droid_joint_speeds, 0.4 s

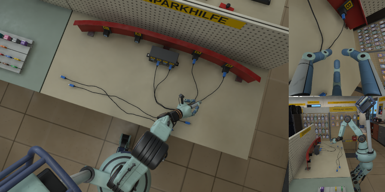R joints 18 23 132 32 -46 53, 468 -271 81, 61 -63 -48, -46 -78 43, 30, tips 0 -23 146, 20 12 146, -20 12 147. Torso joints 259. Base. Camera 275 -9 1193, 13 4 -99, 30 -95 0

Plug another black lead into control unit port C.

[-0.47, -0.19, 0.11, 1.49, -0.02, -0.50, 0.79, 0.000, 0.000, 0.000, 0.000, 0.000, 0.000, 0.000, 0.000, 0.000, 0.000, 0.000, 0.000, 0.000]
